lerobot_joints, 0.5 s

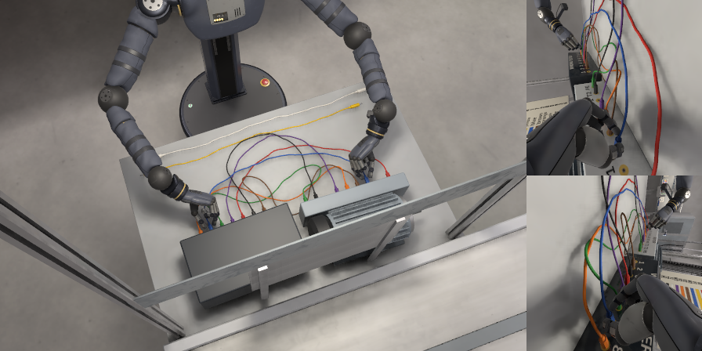R joints 64 44 -65 64 107 -40 -111, 739 -275 54, 77 -3 -64, -1 100 -7, 6, tips 16 31 124, 16 61 125, 6 44 73, -10 40 65, -22 40 57. L joints 57 35 -43 58 91 -51 -112, 755 260 54, 77 1 -64, 4 100 6, 4, tips 13 -33 124, 18 -59 125, 7 -45 63, -10 -43 56, -22 -42 51. Torso joints 675. Base. Camera 1278 -254 1688, -36 11 -93, 33 94 -2
{"right_j1.pos": 64.4, "right_j2.pos": 44.0, "right_j3.pos": -64.9, "right_j4.pos": 64.1, "right_j5.pos": 106.8, "right_j6.pos": -40.3, "right_j7.pos": -111.4, "right_grip.pos": 7, "right_thumb_x.pos": 15.7, "right_thumb_y.pos": 31.0, "right_thumb_z.pos": 124.2, "right_index_x.pos": 15.7, "right_index_y.pos": 61.3, "right_index_z.pos": 125.3, "right_middle_x.pos": 6.3, "right_middle_y.pos": 43.5, "right_middle_z.pos": 73.2, "right_ring_x.pos": -10.3, "right_ring_y.pos": 40.1, "right_ring_z.pos": 65.1, "right_little_x.pos": -22.2, "right_little_y.pos": 39.6, "right_little_z.pos": 56.7, "left_j1.pos": 57.1, "left_j2.pos": 34.7, "left_j3.pos": -43.1, "left_j4.pos": 58.4, "left_j5.pos": 90.8, "left_j6.pos": -51.5, "left_j7.pos": -112.4, "left_grip.pos": 5, "left_thumb_x.pos": 12.6, "left_thumb_y.pos": -32.9, "left_thumb_z.pos": 124.2, "left_index_x.pos": 18.5, "left_index_y.pos": -59.1, "left_index_z.pos": 124.9, "left_middle_x.pos": 6.6, "left_middle_y.pos": -45.3, "left_middle_z.pos": 63.1, "left_ring_x.pos": -10.2, "left_ring_y.pos": -43.4, "left_ring_z.pos": 56.2, "left_little_x.pos": -22.1, "left_little_y.pos": -42.1, "left_little_z.pos": 50.9, "t1.pos": 674.7, "forward.pos": 0.0, "left.pos": 0.0, "turn_left.pos": 0.0}

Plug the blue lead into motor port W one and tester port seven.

{"right_j1.pos": 63.9, "right_j2.pos": 44.2, "right_j3.pos": -64.5, "right_j4.pos": 64.3, "right_j5.pos": 107.3, "right_j6.pos": -40.2, "right_j7.pos": -111.7, "right_grip.pos": 6, "right_thumb_x.pos": 15.0, "right_thumb_y.pos": 31.4, "right_thumb_z.pos": 124.1, "right_index_x.pos": 15.9, "right_index_y.pos": 61.4, "right_index_z.pos": 124.9, "right_middle_x.pos": 6.0, "right_middle_y.pos": 43.8, "right_middle_z.pos": 73.9, "right_ring_x.pos": -10.4, "right_ring_y.pos": 40.1, "right_ring_z.pos": 65.2, "right_little_x.pos": -21.5, "right_little_y.pos": 39.7, "right_little_z.pos": 59.4, "left_j1.pos": 56.7, "left_j2.pos": 34.8, "left_j3.pos": -42.8, "left_j4.pos": 58.7, "left_j5.pos": 91.2, "left_j6.pos": -51.3, "left_j7.pos": -112.5, "left_grip.pos": 6, "left_thumb_x.pos": 14.6, "left_thumb_y.pos": -31.9, "left_thumb_z.pos": 124.2, "left_index_x.pos": 16.5, "left_index_y.pos": -61.2, "left_index_z.pos": 125.9, "left_middle_x.pos": 6.6, "left_middle_y.pos": -44.0, "left_middle_z.pos": 69.5, "left_ring_x.pos": -10.1, "left_ring_y.pos": -40.7, "left_ring_z.pos": 64.1, "left_little_x.pos": -22.0, "left_little_y.pos": -40.5, "left_little_z.pos": 56.5, "t1.pos": 674.8, "forward.pos": -0.1, "left.pos": 0.0, "turn_left.pos": 0.0}
